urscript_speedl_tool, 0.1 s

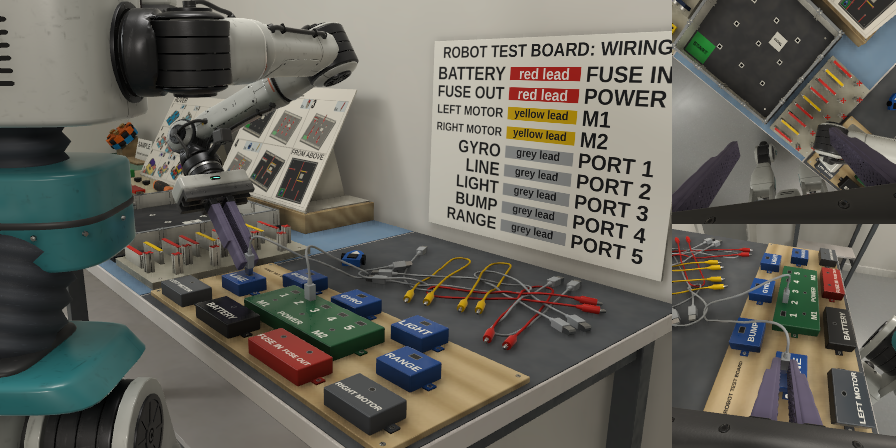R -151 309 975, 44 70 -56, -78 0 -62, 11. L -353 34 1165, 0 100 0, 100 0 -4, 128. Base. Camera 364, 0 25 97, 100 0 0

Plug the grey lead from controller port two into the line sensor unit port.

speedl(in_tool([0.006, 0.001, -0.001, 0.00, 0.00, 0.00]), a=5) # right
rq_move(255) # right
speedl(in_tool([0.000, 0.000, 0.000, 0.00, 0.00, 0.00]), a=5) # left
rq_move(0) # left
set_base([0.000, 0.000, 0.00])
